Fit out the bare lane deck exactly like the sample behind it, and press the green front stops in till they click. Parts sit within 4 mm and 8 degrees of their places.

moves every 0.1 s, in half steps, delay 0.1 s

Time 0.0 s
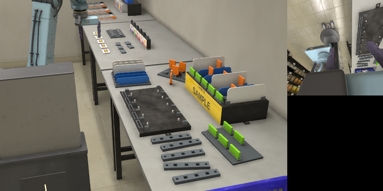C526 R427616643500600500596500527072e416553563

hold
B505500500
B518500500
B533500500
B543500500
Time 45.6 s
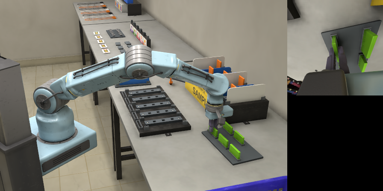C526 R569689556500600500594500534007e497607533

hold
hold
hold
R498464502
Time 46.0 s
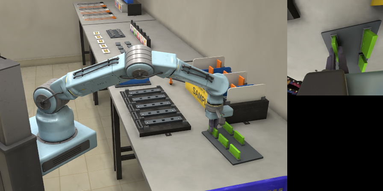C526 R569689556500600500594500534007e497607533

R489430509
R457438539
R425472569500502500500e463438510
R410488584e463440514
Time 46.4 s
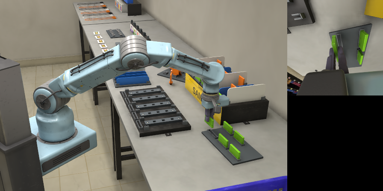C526 R560678564500600500594500534007e490596535

R406494586500504500500e464444522
R406496588e468450530
R406498588
R408496586500502502500
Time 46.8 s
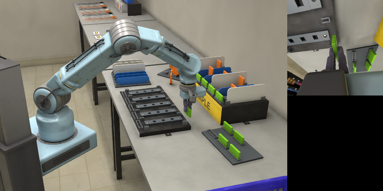C526 R540677583501600500595499532007e483584541

R408498586500504502500
R406496588
R406496586500502500500e477470547
R410496586500502500500e479476547
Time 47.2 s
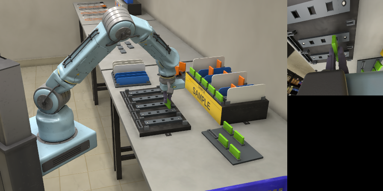C526 R519677602500600500595500530007e477576552

R408498586e478478553
R408498586500502500500e478480559
R408496586500504500500
R410496586
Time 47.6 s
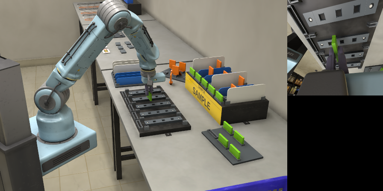C526 R499676621501600500596500528007e472572565

R408498586502502500500
R408498584
R412500582500502500500e484500565
R430516565
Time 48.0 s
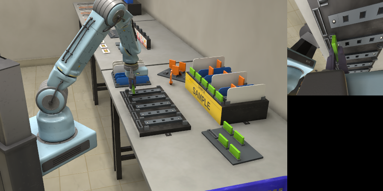C526 R479676639501600500596499527007e467570579

R455530541
R479522521
hold
hold
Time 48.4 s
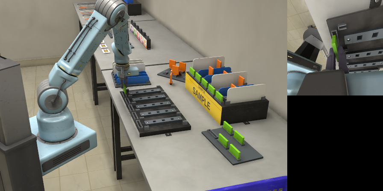C526 R473680645500600500596500527007e468572586

hold
R500500500
R500506500500502502500
R500512500
R500520498
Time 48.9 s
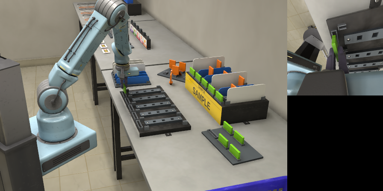C526 R473681645500600500597500526007e469573587

R500526498502500500500
R500530500
R500530500
R500526498
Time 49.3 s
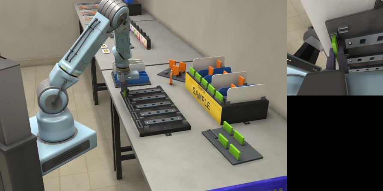C526 R473686645499600501597500526007e471576589

hold
hold
R500508498
R500498496
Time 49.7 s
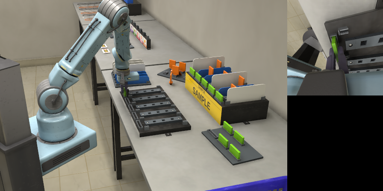C526 R473686645500600501597500526007e470575589

R500496496
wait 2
R498498498498500500513
R498500500
hold
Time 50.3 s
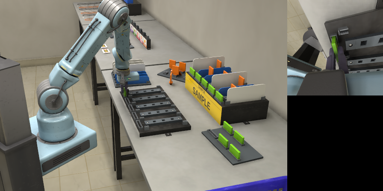C526 R473686645500600501597500526011e470575589

hold
hold
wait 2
R502466496
R509438487
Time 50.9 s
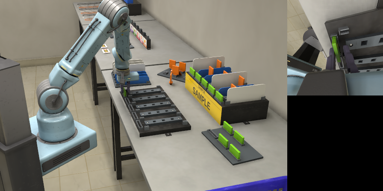C526 R473686645500600500597500526020e469574588

R537448456e492474437
R565476428
R580494411500498502500
R578500409
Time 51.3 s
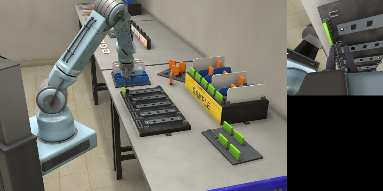C526 R482676634500600500597500526020e469570573

R580502411500498500500
R580502411500498500500
R580502411500498500500e517514431
R580504409500498500500
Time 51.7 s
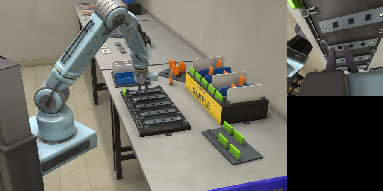C526 R500677615499600501596501528020e472572559

R580504411
R580502411500498500500
R580502409
R580502409500498500500
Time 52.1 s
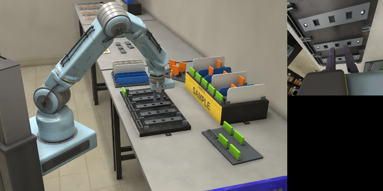C526 R515677598499600501596501529020e475575549

R578502413e520528447
R578502413498498498500e519532449
R578504411
R580504411500498500500
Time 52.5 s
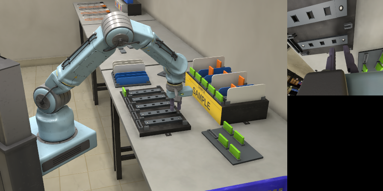C526 R535678575500600500595500531020e480583535

R580502413500498500500
R578502413
R580502411500498500500
R580502409500498500500
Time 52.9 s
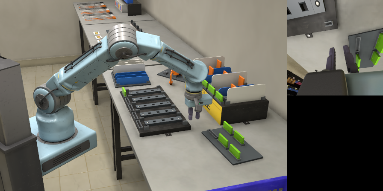C526 R550678559499600501595500532020e484590530

R580502413e534562478
R578502417498498498500
R567504424
R552502443500498500500
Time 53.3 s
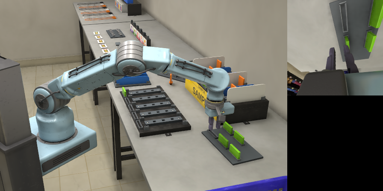C526 R569679537499600501594500533020e493606525

R528500470
R511500491
R500498500
hold
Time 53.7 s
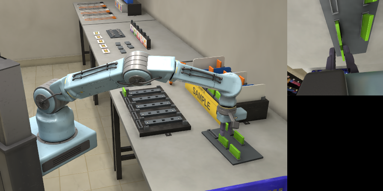C526 R575678531499600501594500534020e495610526

R500504504
R503516522500498498500
R503532538
R502536530
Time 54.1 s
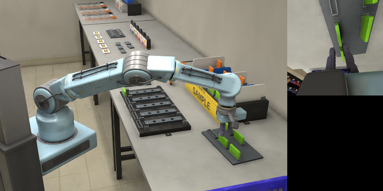C526 R575680533500600501594500534020e496610526

R501532512
R504528502
R504526500
R502516500
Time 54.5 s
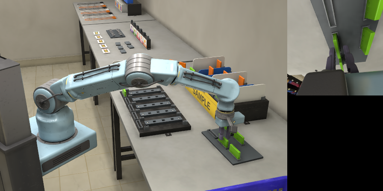C526 R575688537500600501594500534020e498614528

hold
hold
R500498500498500500480
hold
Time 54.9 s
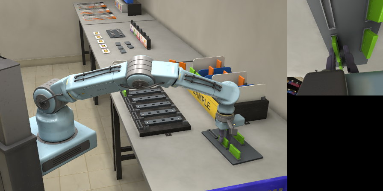C526 R576689537500600501594500534019e498614528

R500500500
hold
hold
hold
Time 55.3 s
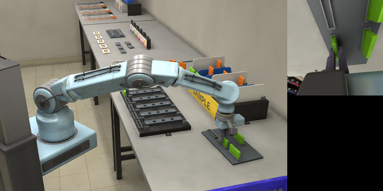C526 R576689537500600500594500534007e498614528

hold
hold
R498464502
R489432509
R462438534e468440494
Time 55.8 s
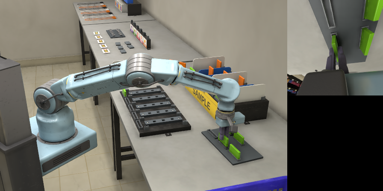C526 R575682538500600500594500534007e496610529

R436472558500502500500e460432491
R419488575
R410492584502502500500
R406498586
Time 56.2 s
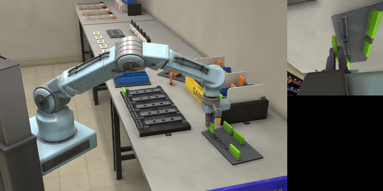C526 R561678551501600500594500534007e489598528

R406498586500504502500
R406496586e466450526
R406496586
R406498586502502500500
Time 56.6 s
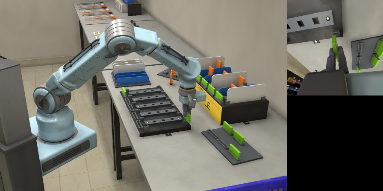C526 R540677569500600500595500532007e481585533

R406498588
R406496586500502500500
R408496584500504500500e477468547
R406498588
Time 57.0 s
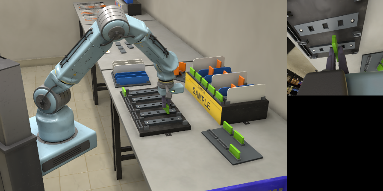C526 R517677591501600500596499529007e473574545

R406498586
R406498586500502502500
R406496588
R406498588500502500500
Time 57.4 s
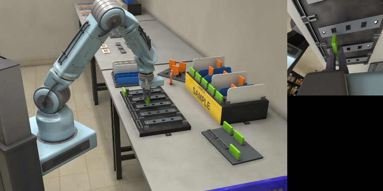C526 R496676609500600500596500528007e468568558

R406498586500504500500e480488561
R419508573
R447526549
R468528528
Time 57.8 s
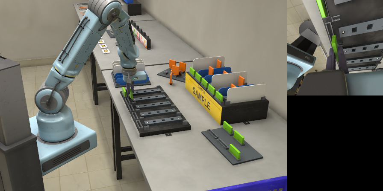C526 R479679625500600500596500527007e466568571

hold
R498502502
R502500500
hold
hold
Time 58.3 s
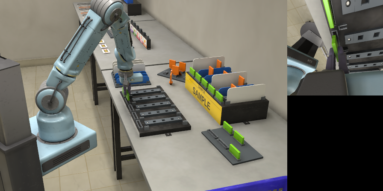C526 R478680626500600500596500527007e466568573

R502506502
R504514502502502498500
R502522502
R500526500500500500500
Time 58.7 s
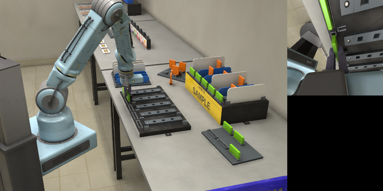C526 R478683626501600501597499526007e468570574

R500530500
R500528500
R502518500
hold
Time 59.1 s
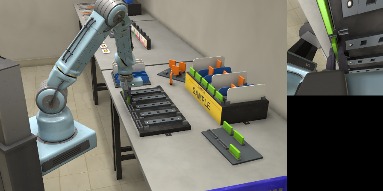C526 R478686626501600501597499526007e469571577

hold
R502506498
R502496498
R502494498
hold
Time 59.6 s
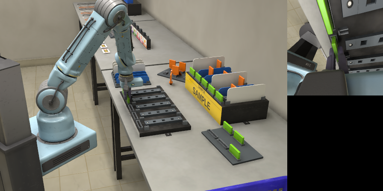C526 R478686626500600500597500526007e469571576

hold
R500496500500500500513
R500498500
hold
R500500500
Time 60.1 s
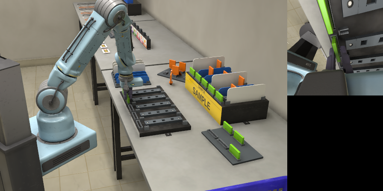C526 R478686626500600500597500526020e469571576

hold
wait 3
R502466496
R511438487
R541448459498498498500
